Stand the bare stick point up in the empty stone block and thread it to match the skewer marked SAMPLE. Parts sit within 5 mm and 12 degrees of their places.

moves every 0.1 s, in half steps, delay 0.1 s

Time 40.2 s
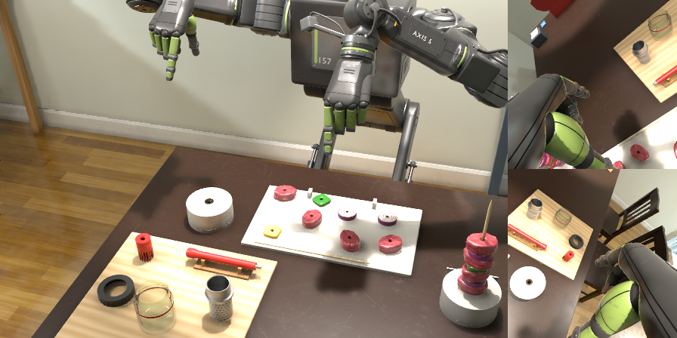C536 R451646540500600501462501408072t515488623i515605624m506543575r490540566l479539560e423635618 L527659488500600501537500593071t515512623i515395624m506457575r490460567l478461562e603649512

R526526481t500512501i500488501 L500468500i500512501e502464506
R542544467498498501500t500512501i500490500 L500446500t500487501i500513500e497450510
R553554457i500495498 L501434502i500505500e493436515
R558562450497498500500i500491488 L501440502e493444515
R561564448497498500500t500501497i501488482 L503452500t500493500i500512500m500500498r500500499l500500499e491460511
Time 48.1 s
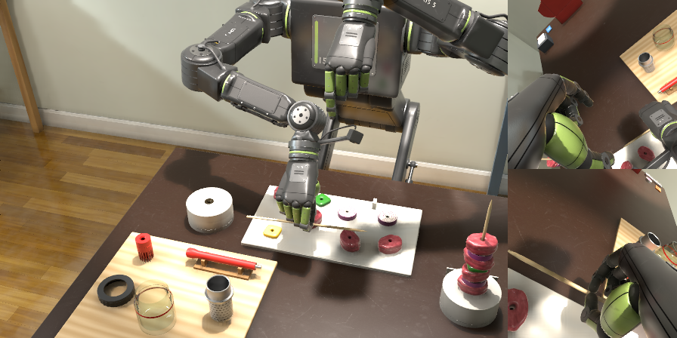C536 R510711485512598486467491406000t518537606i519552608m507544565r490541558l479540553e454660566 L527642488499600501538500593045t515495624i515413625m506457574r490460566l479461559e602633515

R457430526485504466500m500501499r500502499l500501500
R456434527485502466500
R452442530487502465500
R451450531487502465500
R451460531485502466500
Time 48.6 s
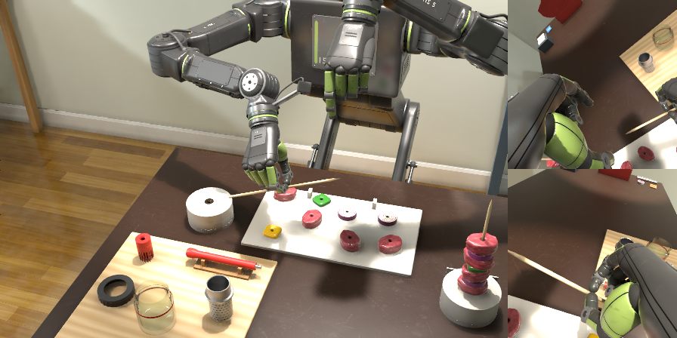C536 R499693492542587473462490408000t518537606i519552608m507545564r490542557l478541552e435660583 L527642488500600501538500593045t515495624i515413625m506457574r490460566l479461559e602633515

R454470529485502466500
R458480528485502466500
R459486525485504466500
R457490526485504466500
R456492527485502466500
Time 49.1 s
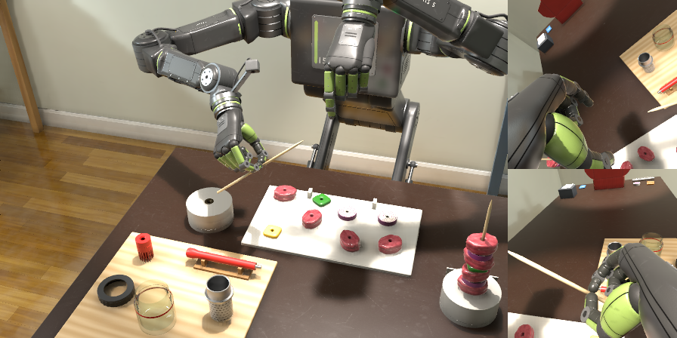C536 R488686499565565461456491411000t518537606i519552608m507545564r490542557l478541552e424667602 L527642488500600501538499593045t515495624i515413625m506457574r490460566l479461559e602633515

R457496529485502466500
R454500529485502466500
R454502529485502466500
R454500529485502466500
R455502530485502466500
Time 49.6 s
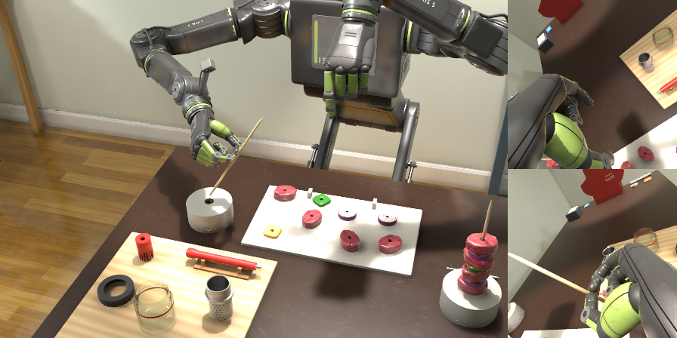C536 R476684506580536452451494413000t518537606i519552608m507545564r490542557l478541552e420673620 L527642489500600501538499593045t515495624i515413625m506457574r490460566l479461559e602633515

R455504530485502466500
R456504527485504466500
R454502526485504466500
R458502528485502466500
R463500524486502471500
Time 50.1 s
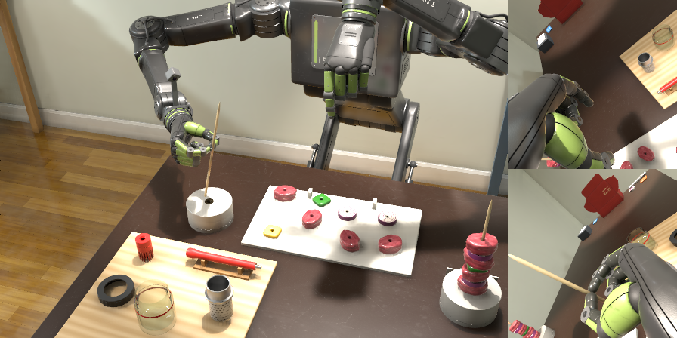C536 R463683513585503447447498415000t518537606i519552608m507545564r490542557l478541552e418669630 L527642489500600501538500593045t515495624i515413625m506457574r490460566l479461559e602633515

R474504519491502477500
R484502512495500486500
hold
R500500503
hold
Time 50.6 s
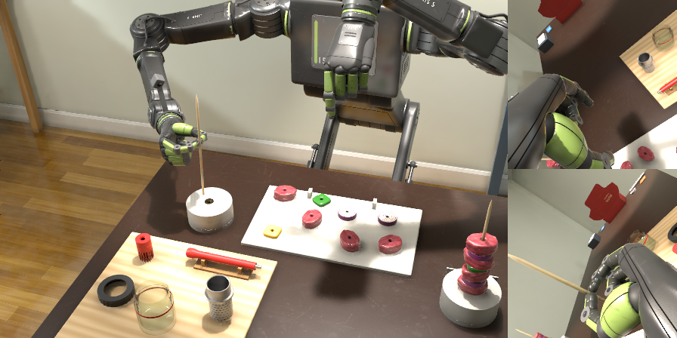C536 R459683516584491447446500416000t518537606i519552608m507545564r490542557l478541552e418669633 L527642489500600501538500593045t515495624i515413625m506457574r490460566l479461559e602633515

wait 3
R503502500
hold
R503502500
hold
hold
R506510498504500495500
R509520496506500491500
R506522495505500494500
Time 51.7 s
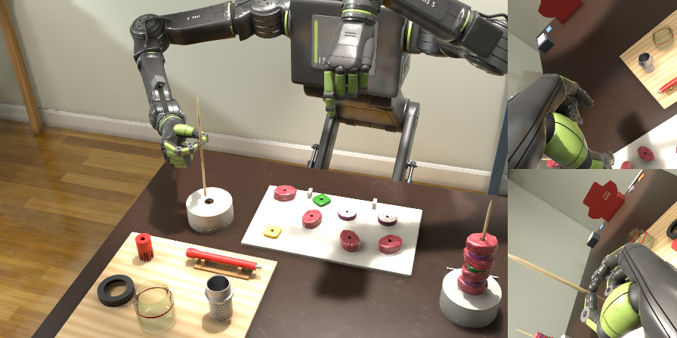C536 R460685516584490447447503416000t518537606i519552608m507545564r490542557l478541552e418670632 L527642489500600501538500593045t515495624i515413625m506457574r490460566l479461559e602633515

R502520499
R501520502
R503520500
R502520499
R500522500
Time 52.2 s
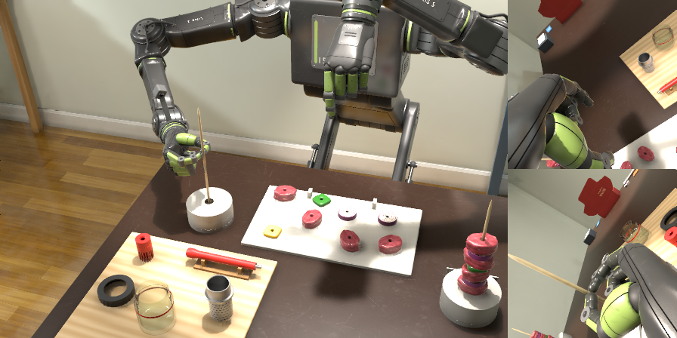C536 R460690515584489446447506416000t518537606i519552608m507545564r490542557l478541552e419672630 L527642489500600501538500593045t515495624i515413625m506457574r490460566l479461559e602633515

R501528502
R501532502
R500532500
R502530499
R503518500
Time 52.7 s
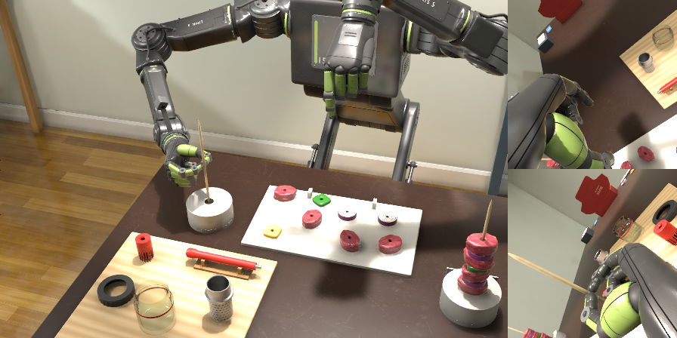C536 R460698515584489446447505416000t518537606i519552608m507545564r490542557l478541552e420675628 L527642489500600501538500593045t515495624i515413625m506457574r490460566l479461559e602633515

R501508502
hold
hold
Rt500502499i500498499 L503524500502508503500t500493501i500505500
R498500501t499500500i500499500 L506548498506518505500
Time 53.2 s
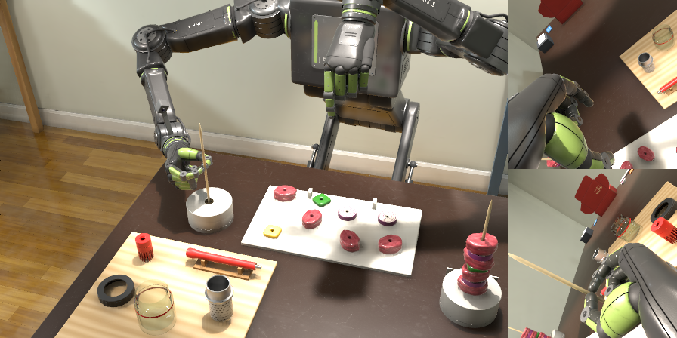C536 R460699515584489446447505416000t518537606i519552608m507545564r490542557l478541552e420675628 L527644489499600501540499592043t515493624i515414625m506457574r490460566l479461559e603635515

R487486509t500498500i500502500 L509572496509526506500i500505500
R469468522t500499500i500501500 L509584496510530510500t500497500i500504500
R452452535t501496500i500505500 L509590496510532510500
R439444542t499486500i498516500m500499505r500500503l500499502 L509592496511534509500t500502500i500501500
R434448546t497480505i496525503m500499507r500500504l501497503 L509592496513534511500t500493499i500509499m500500499r500500499
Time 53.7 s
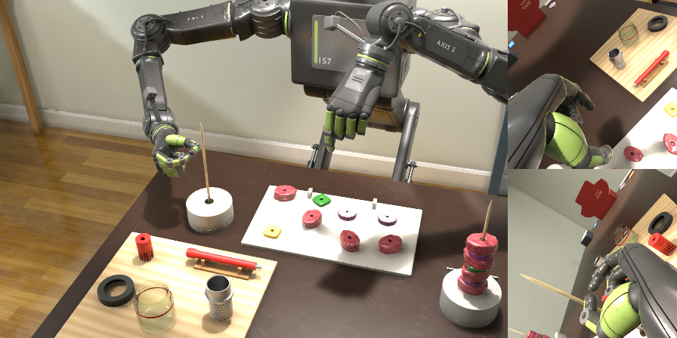C536 R450689522584489446446506416006t518531607i519559608m507544565r490542558l478541553e418668637 L528666487493599511564496577034t515487625i515420625m506457574r490460566l479461559e614653513

R434458546499500498500t498483503i497521502m500499507r500500504l501498503 L509594496511532512500t500498500i500501500m500499500e539560506
R446468537t499490501i498512501m500500505r500497504l501499503 L508594494511534512500t500491499i500508499m500500499
R462478526r500498504l500500502 L508592494511534509500t500502500i500496500m500500501
R481490514l500500502 L508592494511532509500l500500501
Rr500500502l500500502 L508594494511532512500
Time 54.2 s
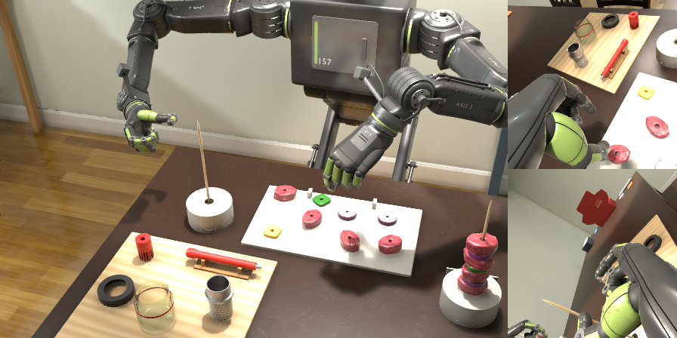C536 R437682530583488446446506416034t516513609i515581610m507543573r490540565l479539557e419664647 L530691486490596525585496553029t515484624i515423625m506456574r490460566l479461559e621670515

R500500500m500500501 L510594493511534512500
Rl500500501 L511592492510532510500
Rl500500501 L516586488508526507500
L524580485506520505500
L525562484502512503500
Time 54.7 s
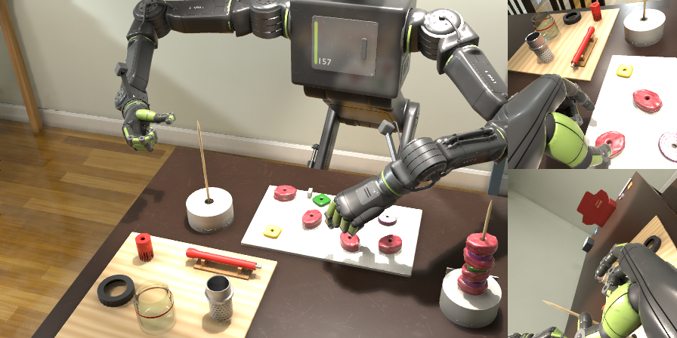C536 R437681530583488446446506416034t516513609i515581610m507543574r490540566l479539559e419664647 L534714484490593536596500529032t515485624i515421625m506456575r490460566l478461560e620683517

L522544486e505510506
L514522492e505502504
L506508498500500500500e503498500
hold
hold
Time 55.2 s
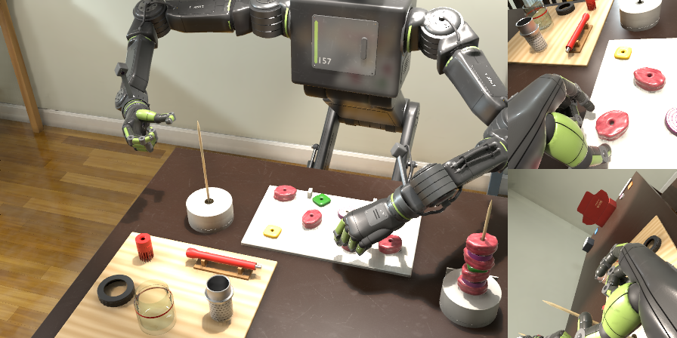C536 R437682530583488446446506416034t516513609i515581610m507543574r490540566l479539560e419663646 L537720482490593536596500527032t515485624i515421625m506456575r490460566l478461560e621684518

hold
hold
L502502499
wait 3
L500502503
L499504506
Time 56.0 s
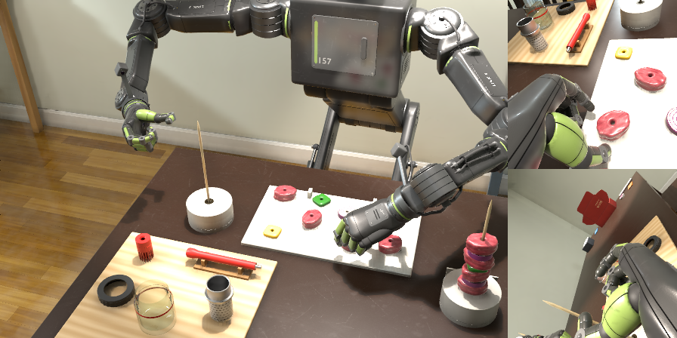C536 R437681530583488446446506416034t516513609i515581610m507543574r490540566l479539560e419663646 L537720481490593536596500527032t515485624i515421625m506456575r490460566l478461560e620684518

L499508508
L499508508
L497508510
L497506510
L497508510
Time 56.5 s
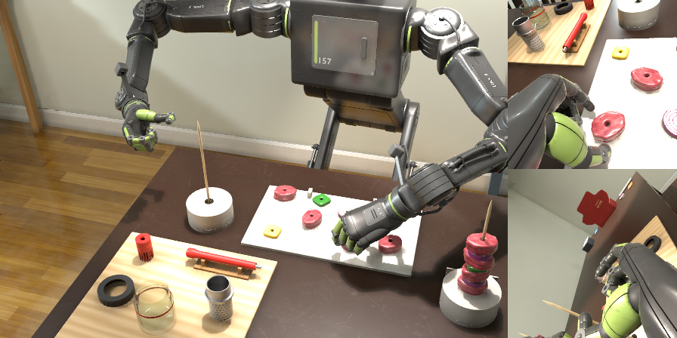C536 R437681530583488446446506416034t516513609i515581610m507543574r490540566l479539560e419663646 L536722484490593536596500527032t515485624i515421625m506456575r490460566l478461560e621685519

L498508507
L498510507
L498508507
L499510506
L499510506
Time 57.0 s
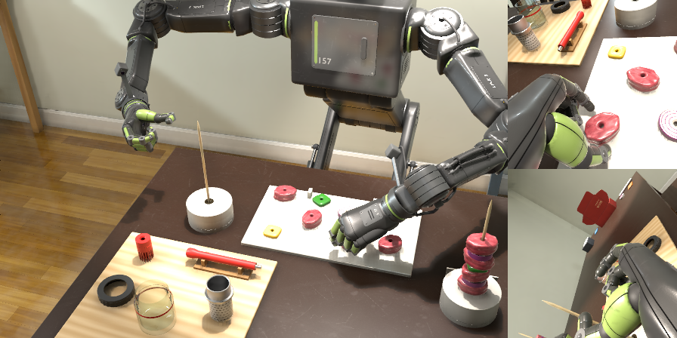C536 R437681530583488446446506416034t516513609i515581610m507543574r490540566l479539560e419663646 L535724485490593536596500527032t515485624i515421625m506456575r490460566l478461560e621686519

L499510506
L500510503
L500512503
L500512503
L500512503
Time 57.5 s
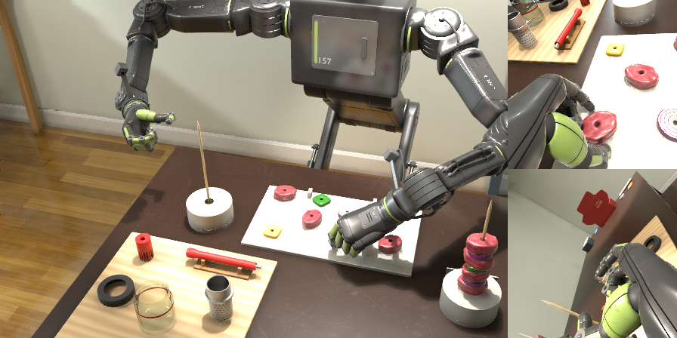C536 R437681530583488446446506416034t516513609i515581610m507543574r490540566l479539560e419663646 L535726486490593536596500527032t515486624i515421625m506456575r490460566l478461560e621688520

L501502502
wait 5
L501500502
L501498502t500493500i500505500
Lt500487500i500511500
Lt500488500i500511500
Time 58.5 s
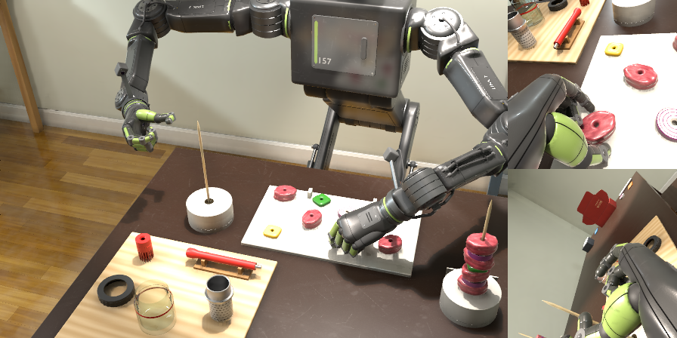C536 R437681530583488446446506416034t516513609i515581610m507543574r490540566l479539560e419663646 L535726486490593536596500527023t515480624i515426625m506456575r490460566l478461560e621688520

Lt500499500i500501500
Lt500496499i500505499m500500498r500500499l500500498
Lt500490498i501510498m500500497r500500497l501500497
L500498500t501487497i502512498m500500497
L501476502500498500500t501485497i502514497m500500497r500500497l501499497
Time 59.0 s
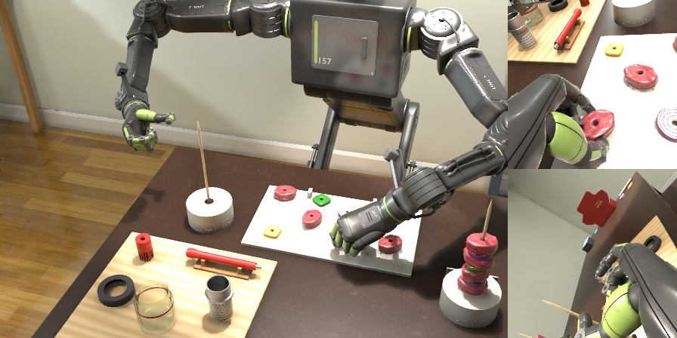C536 R437681530583488446446506416034t516513609i515581610m507543574r490540566l479539560e419663646 L535726486490593536596500527020t515477624i515428625m506456572r490460563l479461557e621687520

L498450501500496500500m500500497r500500497
L488428504500494500500i501514497m500500497l500500498
L473416507500490500500m500500497r500500497l500500498
L451418514500488500500
L434426518500488500500m500500497r500499497l500499498
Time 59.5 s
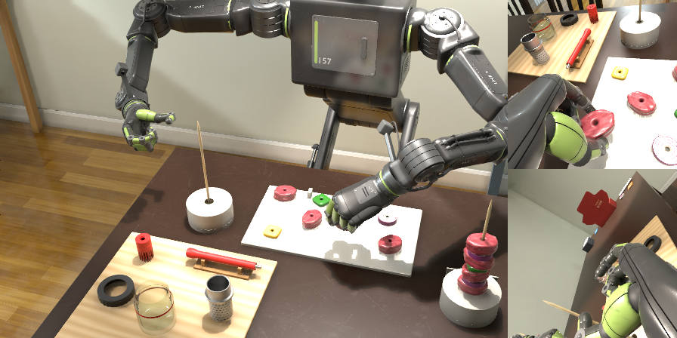C536 R437681530583488446446506416034t516513609i515581610m507543574r490540566l479539560e419663646 L529707488487593535594500534019t515477624i515429625m506456567r490460559l479460554e619680516

L424434521500488500500
L423436519500488500500m500500497l500499498e444460481
L424438521500488500500r500499499
L422436522500486500500
L422438522500486500500m500499499r499499499
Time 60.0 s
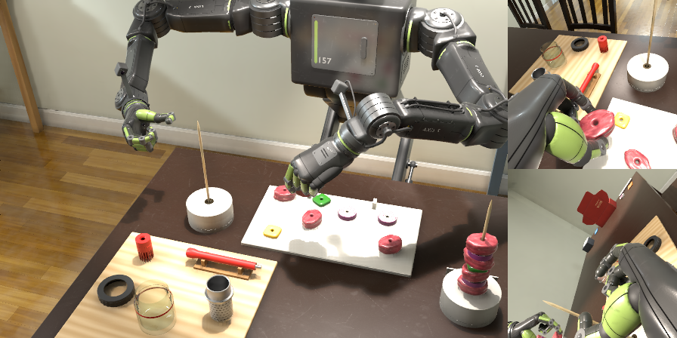C536 R437681530583488446446506416034t516513609i515581610m507543574r490540566l479539560e419663646 L507689493484593534590499545019t515477624i515429625m506456564r490459557l478459552e603670512

L421436521498488501500
L424438521498488501500
L422438522500486500500r500498499
L422438522500486500500
L423440524498488501500e426444517
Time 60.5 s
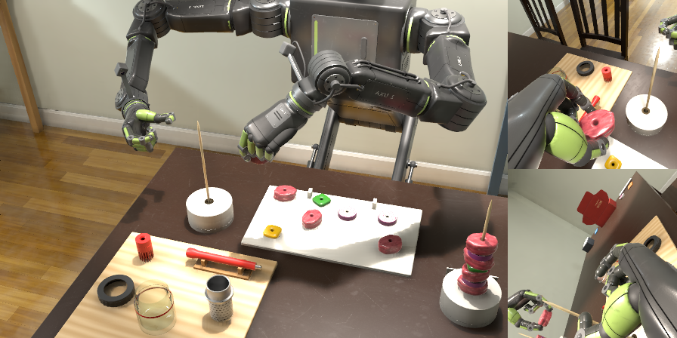C536 R437682530583488446446506416034t516513609i515581610m507543574r490540566l479539560e419663646 L485671498480593532583499555019t515477624i515429625m506455563r490457556l478458551e583658512

L425446530498488501500e432446522
L430454536500488503500
L447470536
L465486530
L483496517
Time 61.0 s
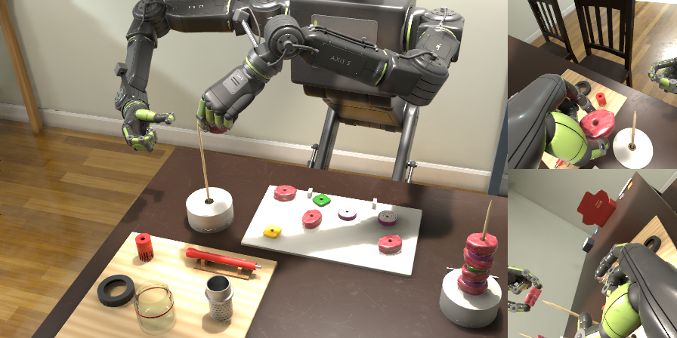C536 R437682530583488446446506416034t516513609i515581610m507543574r490540566l479539560e419663646 L468661507477592530579500561019t515477624i515429625m506455563r490457556l478458551e567648518

hold
hold
L504500502500500500500
hold
L501500504
L489500515
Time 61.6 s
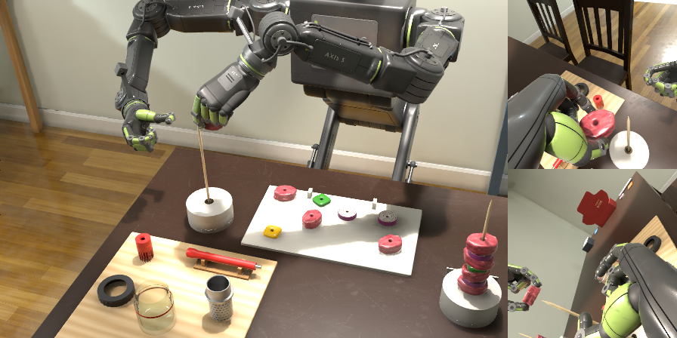C536 R437682530583488446446506416034t516513609i515581610m507543574r490540566l479539560e419663646 L467661508477593530579500561019t515477624i515429625m506455563r490457556l478458551e566648518

L478500531
L473500537
L473502537e478482514
L482510526e489482508
L492516516e497492502
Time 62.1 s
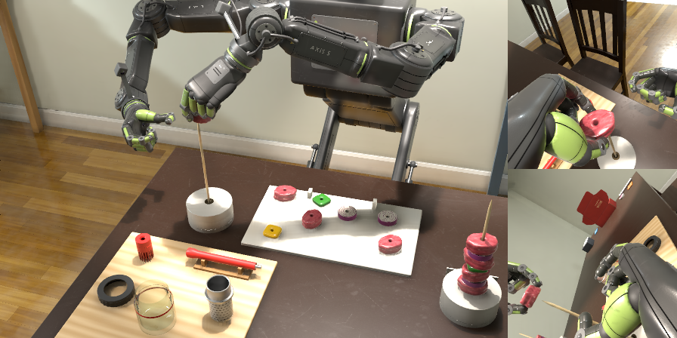C536 R437682530583488446446506416034t516513609i515581610m507543574r490540566l479539560e419663646 L460662516477593530579499561019t515477624i515429625m506455563r490457556l478458551e562645521

L499520506e503502498
L504526502
L503532500
L503542500
L504558499
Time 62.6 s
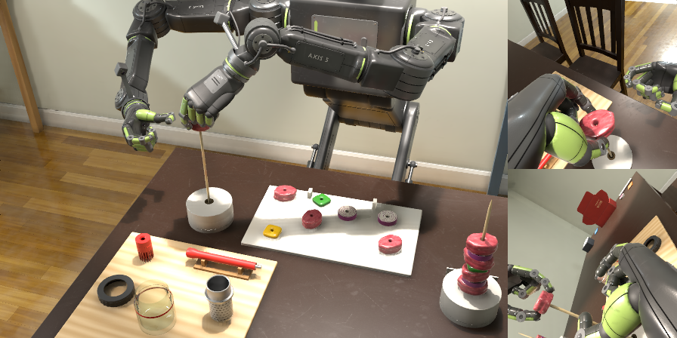C536 R437682530583488446446506416034t516513609i515581610m507543574r490540566l479539560e419663646 L459669517477593530579500561019t515477624i515429625m506455563r490457556l478458551e563649520

L504574499
L504584499
L504586499
L504586499e511540495
L504584499
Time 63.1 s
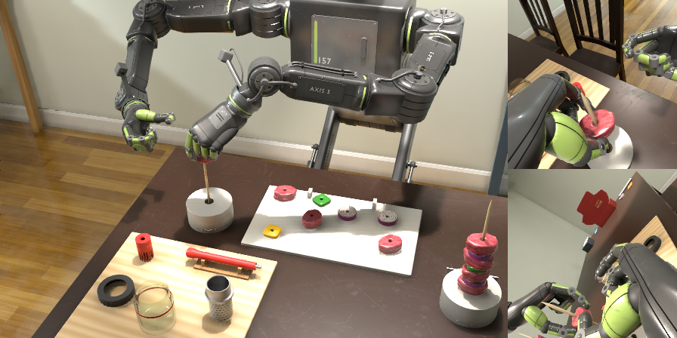C536 R437682530583488446446506416034t516513609i515581610m507543574r490540566l479539560e419663646 L460691516477593530579500561019t515477624i515429625m506455563r490457556l478458551e566661518

L504584499
L504584499
L504576499
L503564500
L502546499
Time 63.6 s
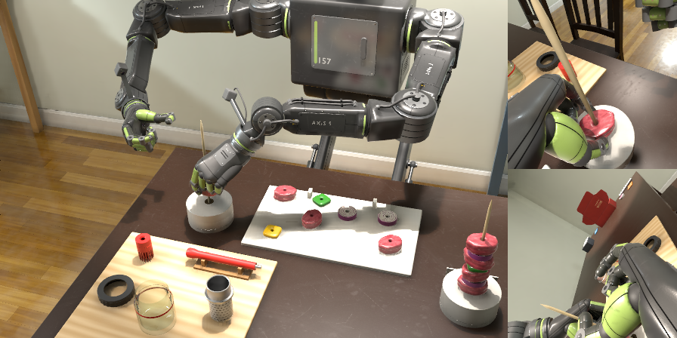C536 R437682530583488446446506416034t516513609i515581610m507543574r490540566l479539560e419663646 L460712516477593530579500561019t515477624i515429625m506455563r490457556l478458551e567673518

L503528500
L503514500
hold
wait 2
Lt500493499i501507499
Lt500501500i500501500
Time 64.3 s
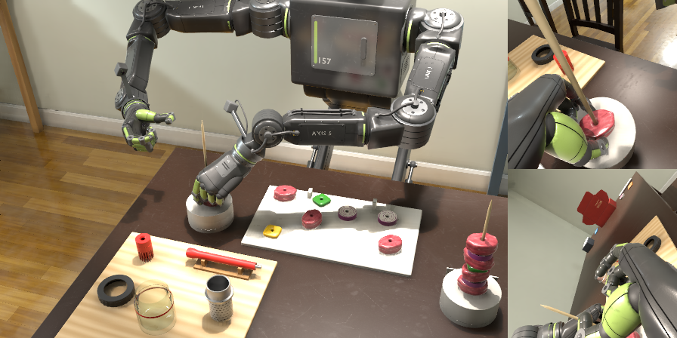C536 R437682530583488446446506416034t516513609i515581610m507543574r490540566l479539560e419663646 L460716515477593530579500561022t515478625i515428625m506455563r490457556l478458551e567675519

Lt500502500i500498500
Lt500504500i500496500
Lt500508500i500493500m500501503r500501502l500501502
Li500493500m500500506r500504503l500501504
Lt500504500i500497500m500500506r500501505l500501503
Lm500500506r500501503l501501505
L509498491m500501505r500499505
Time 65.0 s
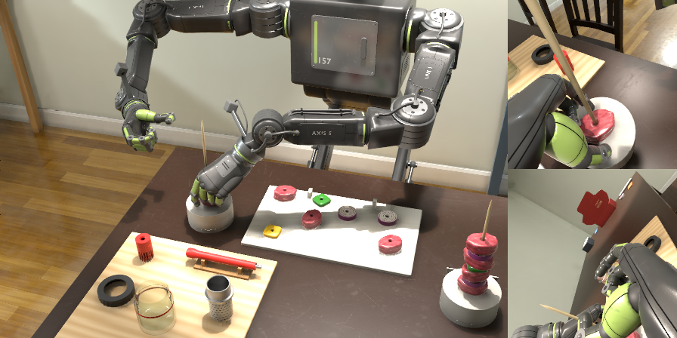C536 R437682530583488446446506416034t516513609i515581610m507543574r490540566l479539560e419663646 L461716515477593530579500561033t515486625i515420625m506456568r490459559l478460554e567675519

L523494473l501501503e520492490
L543488457t500501500i500499500m500500502r500499503l500500502e537488483
L561486448r500500502e556490479
L580488457500502500500l500500501e575496477
L593494479r500501501e589504479
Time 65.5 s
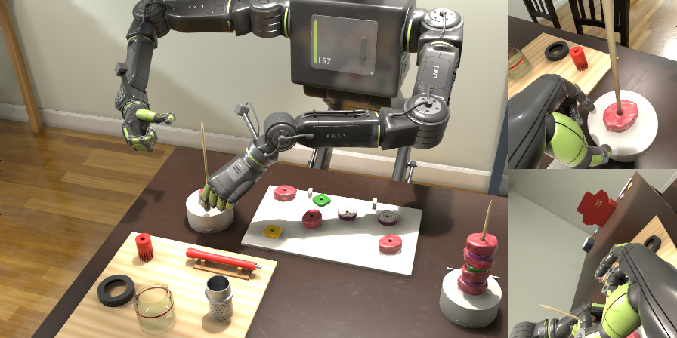C536 R437682530583488446446506416034t516513609i515581610m507543574r490540566l479539560e419663646 L471713506477593530579500561033t515486625i515420625m506456574r490459565l478461559e580673514

L601500496r500501501e600504484
L601504503501502502500e602502490
L601504506
L602504507502504499500
L602506507
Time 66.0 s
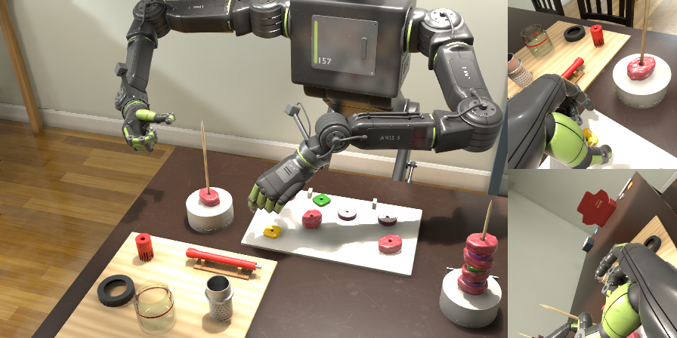C536 R437682530583488446446506416034t516513609i515581610m507543574r490540566l479539560e419663646 L498713505477593530580501560033t515487625i515420625m506456574r490460566l478461560e607674513

L602504504
L601504506500502500500
L601508506
L596514506502504499500e589488534
L591526505
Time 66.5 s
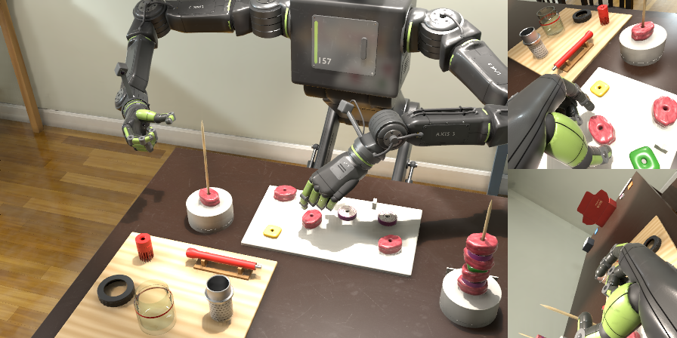C536 R437681530583488446446506416034t516513609i515581610m507543574r490540566l479539560e419663646 L525714507478593530581501559033t515487625i515420625m506456574r490460566l478461560e633674520

L574532503
L551532502
L528524502
L511514502
hold
